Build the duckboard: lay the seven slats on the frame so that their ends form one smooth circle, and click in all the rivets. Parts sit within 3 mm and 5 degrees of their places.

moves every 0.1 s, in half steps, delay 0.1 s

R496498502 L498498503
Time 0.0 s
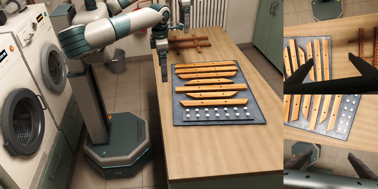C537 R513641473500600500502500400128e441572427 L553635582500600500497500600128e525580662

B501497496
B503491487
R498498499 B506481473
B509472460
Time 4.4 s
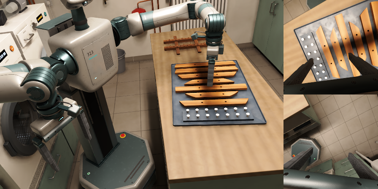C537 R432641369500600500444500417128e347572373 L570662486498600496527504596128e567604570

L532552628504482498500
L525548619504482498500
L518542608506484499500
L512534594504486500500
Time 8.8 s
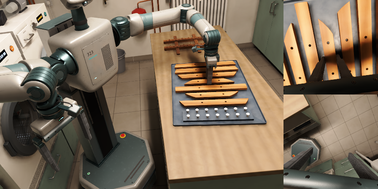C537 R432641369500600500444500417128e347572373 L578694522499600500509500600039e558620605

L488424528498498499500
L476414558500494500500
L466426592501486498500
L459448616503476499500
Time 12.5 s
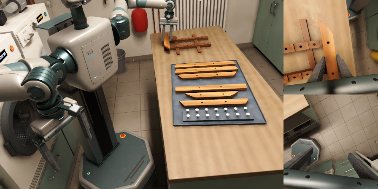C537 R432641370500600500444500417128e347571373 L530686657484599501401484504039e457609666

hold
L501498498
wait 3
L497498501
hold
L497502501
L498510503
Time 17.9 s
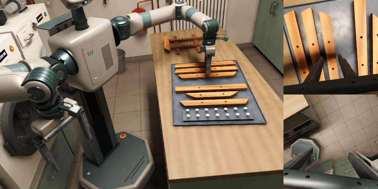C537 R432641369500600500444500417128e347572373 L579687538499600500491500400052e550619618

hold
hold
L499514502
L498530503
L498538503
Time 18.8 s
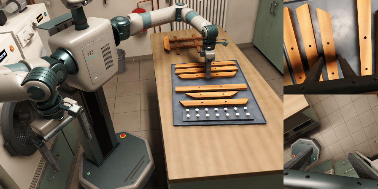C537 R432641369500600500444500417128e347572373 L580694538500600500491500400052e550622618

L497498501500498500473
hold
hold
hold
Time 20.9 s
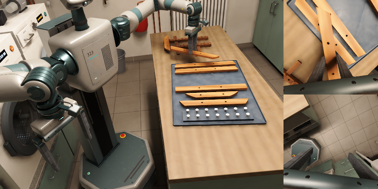C537 R432641370500600500444500417128e347572373 L565677585496600495436493423039e512612653

L464498604498546503500e421494533
L464498604498546503500
L465498603498548503500
L465498603498548503500
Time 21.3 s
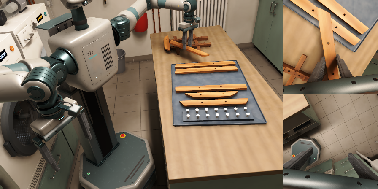C537 R432641370500600500444500417128e347572373 L559677603493600495418491443039e498611660

L464498604499548506500
L465498606500548504500e438498516
L464498607500548504500e442502514
L464498607500546504500
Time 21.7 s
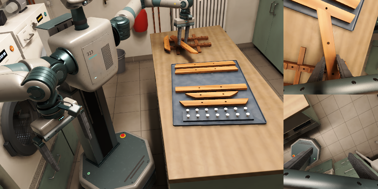C537 R432641370500600500444500417128e347572373 L555677618489599495407488465039e487609663

L462502615501544506500
L460506621501542506500
L458514625502534504500e444498507
L461522620501524503500
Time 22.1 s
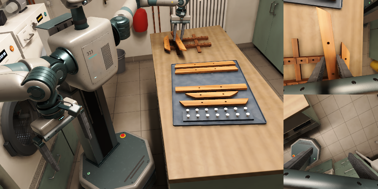C537 R432641370500600500444500417128e347572373 L548678639485599498401485493039e477609665

L468532593
L478536562
L488528530
hold
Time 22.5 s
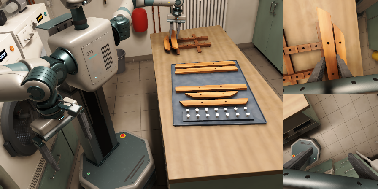C537 R432641370500600500444500417128e347572373 L543683655484599500401484503039e470609666

hold
hold
hold
L499508497501502498500
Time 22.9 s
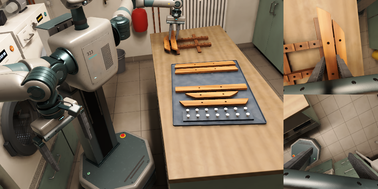C537 R432641370500600500444500417128e347572373 L543685657484599500401484503039e470609666

L499520497
L499526497
L498524499
L502514501
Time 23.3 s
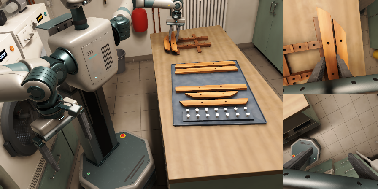C537 R432641370500600500444500417128e347572373 L543688657484599501401484504039e470609666

L503508499
hold
L500500500
hold
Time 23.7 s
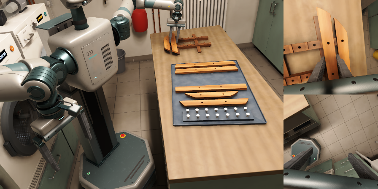C537 R432641370500600500444500417128e347572373 L543690656484599501401484504039e471610666

hold
L500500500498500499510
L500500500498500499508
hold
hold
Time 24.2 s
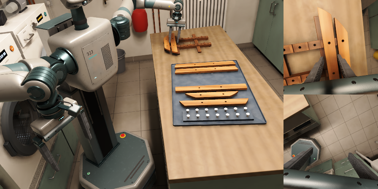C537 R432641370500600500444500417128e347572373 L544690656484599500401484504047e471610666

L498484499e497506501
L499462497
L508444476501496498505
L523438444501490498500
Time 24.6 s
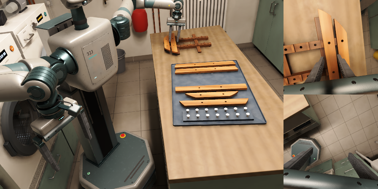C537 R432641370500600500444500417128e347572373 L544687656485599500401485504049e470610666

L535448413501478498500
L543466400499466497500e551500494
L541482403499458497500e551510494
L538492413500454496500
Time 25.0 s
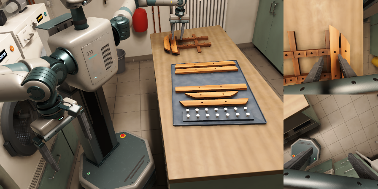C537 R432641369500600500444500417128e347572373 L549679643486599499401486491052e476608665

L534496418500452496500
L534498422500452496500
L534498422500452496500
L533498424501452494500
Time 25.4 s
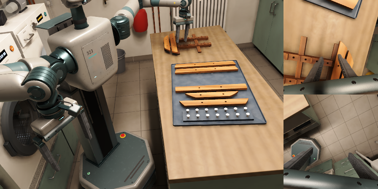C537 R432641370500600500444500417128e347571373 L555679629489599496407489464052e483609664

L533498424501452494500e545506488
L533498424501452494500e545510488
L533498424500452496500
L533498424502452497500
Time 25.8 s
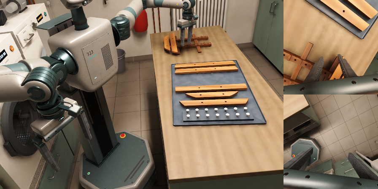C537 R432641370500600500444500417128e347572373 L561679616493600495420492440052e491610662

L535498425502452497500
L533498424502452497500
L533498424502452497500
L533498424504452498500
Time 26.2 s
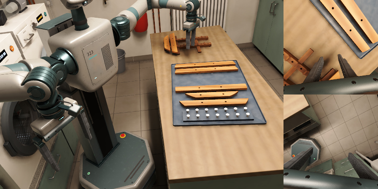C537 R432641369500600500444500417128e347572373 L567679604496600496440494420052e501611659

L533498424505452496500
L533498424505452496500
L533502424504452498500
L534504418504454498500
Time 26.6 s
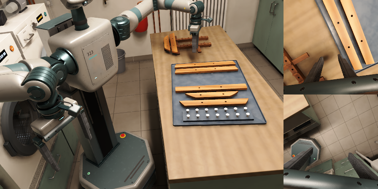C537 R432641369500600500444500417128e347572373 L573679591499600498464497407052e512612653

L539514411503458499500
L542524401503464499500
L539536411503474499500
L528542432
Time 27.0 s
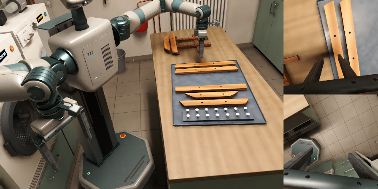C537 R432641370500600500444500417128e347572373 L578681578499600499485499401052e525614645

L514538462
hold
L500508496
hold
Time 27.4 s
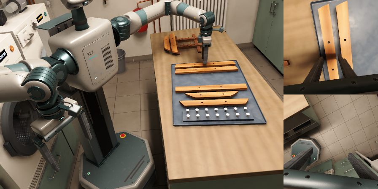C537 R432641369500600500444500417128e347572373 L582687569500600500491500400052e533616638

hold
hold
L497516501
L497532501
L497540501
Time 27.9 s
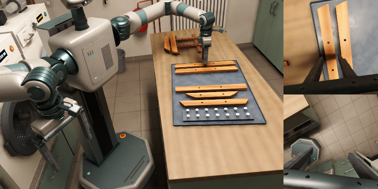C537 R432641369500600500444500417128e347572373 L582689569500600500491500400052e533617638

L498532499498500499500
L497520501
hold
hold
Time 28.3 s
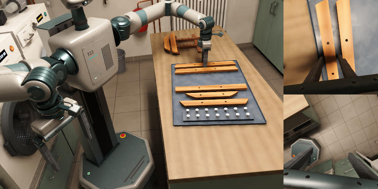C537 R432641369500600500444500417128e347572373 L582694569500600500491500400052e533617638

L499498502500500500473
hold
hold
hold
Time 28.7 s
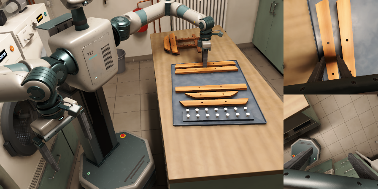C537 R432641369500600500444500417128e347572373 L582694569500600500491500400039e533617638

L498494499
L497474501
L497450505
L490424527501494498500
L482412552501488498500
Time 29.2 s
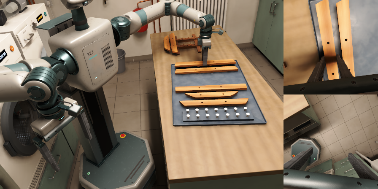C537 R432641369500600500444500417128e347572373 L582690570500600500491500400039e533617639

L473424578503476499500
L470444590503464499500
L471470588503456502500
L474484580503454502500e449494537
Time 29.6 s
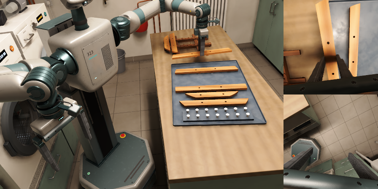C537 R432641370500600500444500417128e347572373 L579679580501600501502501400039e525614645

L477494575505454503500e455496531
L476496572506454501500e454498528
L475498574506452501500e455498526
L474498573506452501500
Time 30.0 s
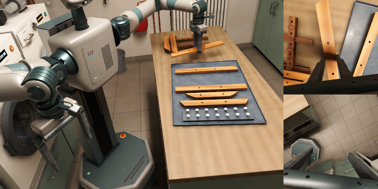C537 R432641369500600500444500417128e347572373 L575677594499600503532503405039e516612651

L474498573505454503500
L476496572503454502500
L475498571503454502500
L476498572503452502500
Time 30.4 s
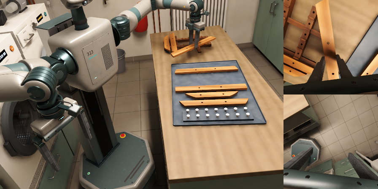C537 R432641370500600500444500417128e347572373 L571678606496600505556506417039e508612655

L475498571505452503500
L475496571505454503500
L475496571504454505500
L475496571502454504500
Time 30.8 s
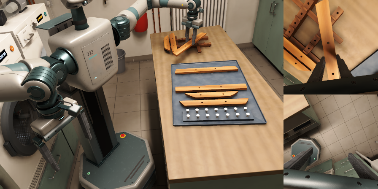C537 R432641370500600500444500417128e347572373 L567678618493600506576509436039e500610659

L473498570502454504500e461500514
L473498570502452504500
L473500570502452504500
L475500571502452504500
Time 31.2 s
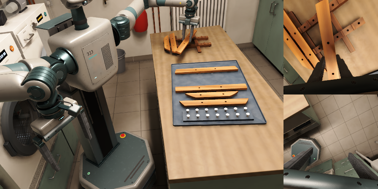C537 R432641370500600500444500417128e347572373 L564678630489599504590511459039e494610661

L474502576502454504500
L471504581502456504500
L469514592502460504500e461498509
L468522598502468504500e464502508
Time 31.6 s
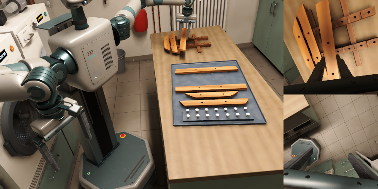C537 R432641370500600500444500417128e347572373 L560678643486599502598514484039e488608663

L472532584501480503500
L480534558
L488526530
hold
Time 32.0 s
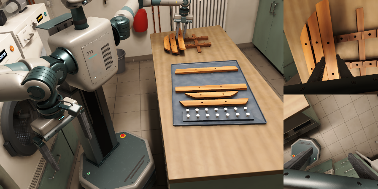C537 R432640370500600500444500417128e347572373 L556683655484599500599516495039e482609664

L496502502
hold
hold
hold
L498508499
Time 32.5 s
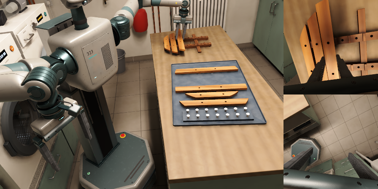C537 R432641370500600500444500417128e347571373 L555685656484599501599516495039e482609664

L498520499500498500500
L498526499
L498522499
L500514500
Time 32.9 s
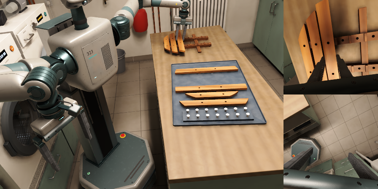C537 R432641370500600500444500417128e347571373 L555687656484599501599516496039e482609664

L500508500
hold
hold
L500498500
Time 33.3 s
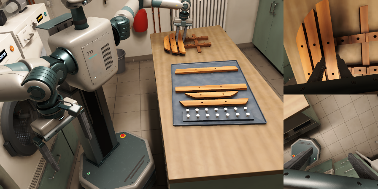C537 R432641370500600500444500417128e347571373 L556690656484599501599516496039e483609664

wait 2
L500498500499500497510
L500498500499500497508
hold
L496498500500500500500
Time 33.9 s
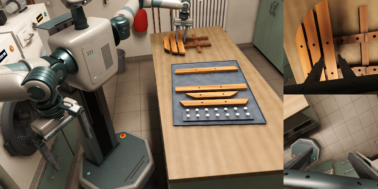C537 R432641370500600500444500417128e347571373 L556690656485599500599515496049e483609664

L497486498
L498462496e500500500
L501444475500502500504e503498499
L506438438500504500500e511500497
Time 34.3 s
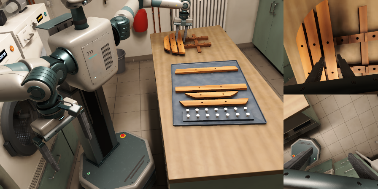C537 R432641370500600500444500417128e347572373 L556689656485599500599515496047e483609664

L512448401501512498500e525496494
L516464376501520498500e541500490
L517480367499530497500e550506488
L518490365498538496500
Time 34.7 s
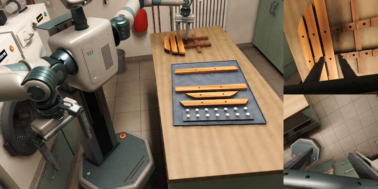C537 R432641370500600500444500417128e347572373 L557680646485599501599515492051e485609663

L517496370498544496500
L517500374498546496500
L515500377497546498500
L516498378497548498500
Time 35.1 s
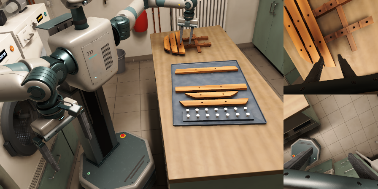C537 R432641370500600500444500417128e347572373 L560679624488599504595513471051e495610661

L516498378495548497500
L517498377496548495500
L516498376496548495500
L516498376496548495500
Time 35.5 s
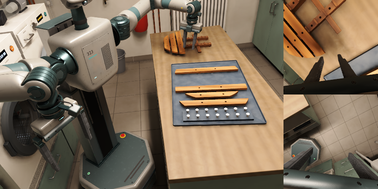C537 R432641369500600500444500417128e347572373 L564679601492599506582510444051e508611655

L516498378495548497500
L516498378495548497500
L516498378495546497500
L516498376495546497500
